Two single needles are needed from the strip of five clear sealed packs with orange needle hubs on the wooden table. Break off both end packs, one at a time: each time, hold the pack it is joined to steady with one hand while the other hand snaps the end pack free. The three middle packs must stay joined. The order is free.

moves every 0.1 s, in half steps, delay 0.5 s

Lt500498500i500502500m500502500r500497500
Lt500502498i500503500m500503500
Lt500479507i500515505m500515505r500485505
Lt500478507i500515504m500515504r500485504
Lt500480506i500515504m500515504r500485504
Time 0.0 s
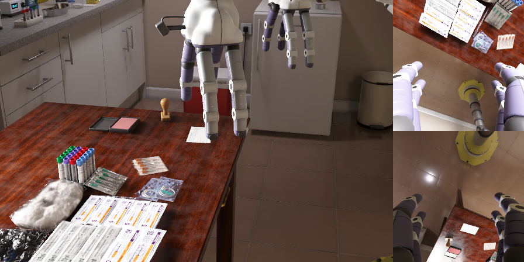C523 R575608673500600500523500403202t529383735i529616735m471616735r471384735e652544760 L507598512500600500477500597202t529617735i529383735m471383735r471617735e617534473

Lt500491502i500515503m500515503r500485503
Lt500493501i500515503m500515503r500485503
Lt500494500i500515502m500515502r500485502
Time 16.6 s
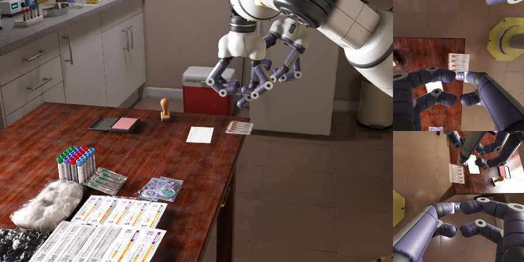C523 R560637687451579463413459528000t500500734i529518673m471518673r471482673e667598812 L535643648500600502597500476000t500503734i529480675m471482673r471518673e560542532

R479538391 L491524508537524496500
R476538372500502500500 L490530513530530504500
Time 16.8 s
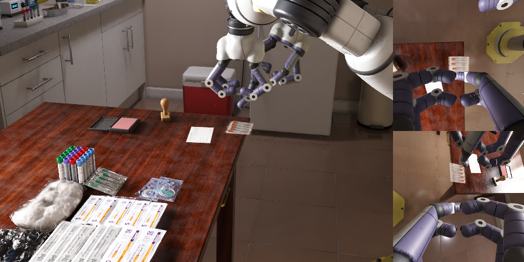C523 R560641686451579463413459529000t500500734i529518673m471518673r471482673e667599812 L535644648504599511596500471000t500503735i529481674m471482673r471518673e559544528

R482528394 L493526512521524506500
R491514450500502503500 L496514505510510503500
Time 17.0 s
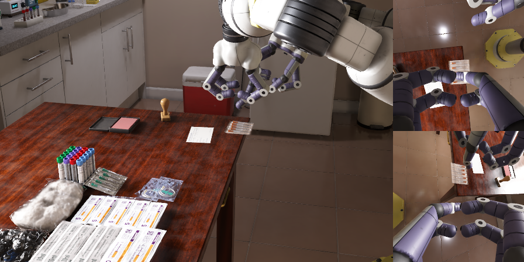C523 R559647679450579463414459529000t500500734i529518673m471518673r471482673e662602808 L534645650510595528593502462000t500501734i529481674m471482673r471518673e558557513

R499500492 L500500503504502501500
hold
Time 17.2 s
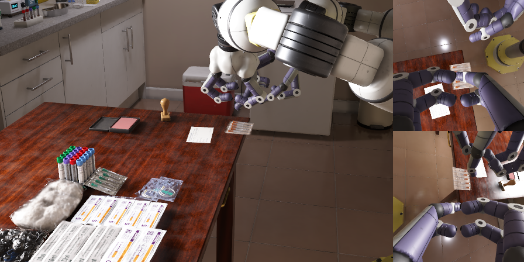C523 R557650672450579464414460531000t500500734i529518673m471518673r471482673e659603805 L533646650514592537590504457000t500500734i529482674m471482673r471518673e558562508

hold
R499512502 L500512500
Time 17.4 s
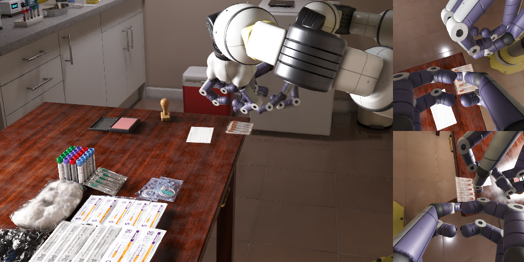C523 R554655656451580465413460531000t500500734i529518673m471518673r471482673e647603791 L532650652517588544584511447000t500500734i529482673m471482673r471518673e557570504

R503532500 L503528500
R503548500 L502536501
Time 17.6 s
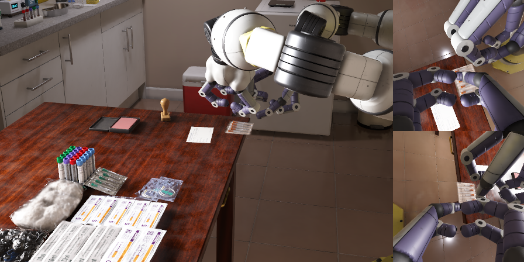C523 R554655654450579465414459531000t500500734i529518673m471518673r471482673e647603789 L532650653517587546583512446000t500500734i529482673m471482673r471518673e557571503

R503548500 L500534500e494520498
R500540500 L501526498e496514499
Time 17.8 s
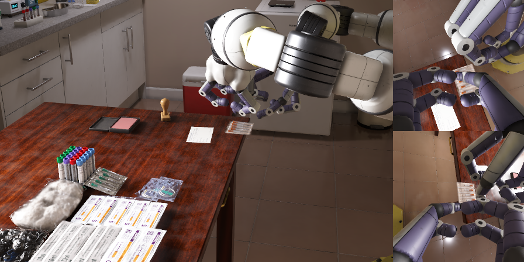C523 R554655654449579465414459532000t500500734i529518673m471518673r471482673e647603790 L532650653517587546583512446000t500500734i529482673m471482673r471518673e557571503

R500534500 L501522498e497510500
R496524502 L500516500
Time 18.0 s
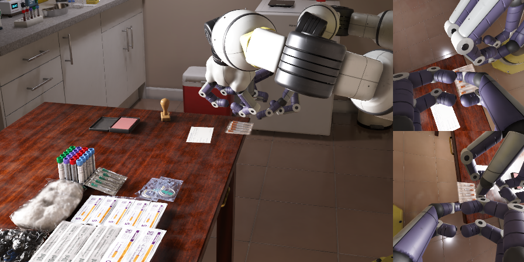C523 R554658654450579465414459531000t500500734i529518673m471518673r471482673e647605790 L532653653517587546583512446000t500500734i529482673m471482673r471518673e557572503

R492514504 L500516500
R483508505 L500520500t500502501
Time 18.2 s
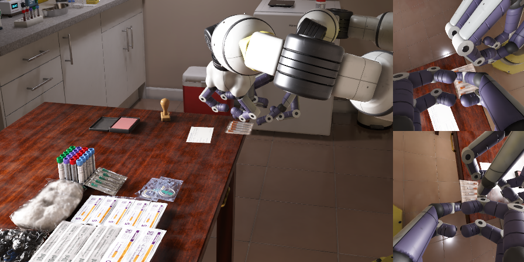C523 R554662654449579465414459531000t500500734i529518673m471518673r471482673e647607790 L532656653517587546583512446000t500500734i529482673m471482673r471518673e556573503

R478506505 L500520500
R478504505 L499520502t500504503
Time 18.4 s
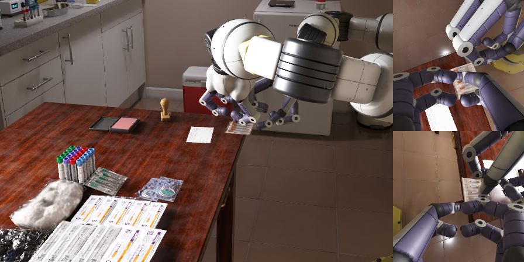C523 R554667654449579464414459531000t500500734i529518673m471518673r471482673e647611791 L533659653517587546583512446000t500499734i529482673m471482673r471518673e556575503

L497520500
Lt500505504
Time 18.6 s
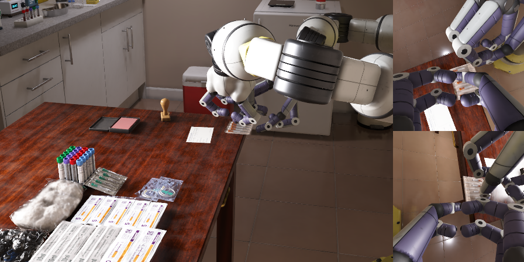C523 R553669655449578464414459531000t500500734i529518673m471518673r471482673e647612791 L533659653517587546583512446000t500498733i529482673m471482673r471518673e556575502

Lt500506504
Lt499507504
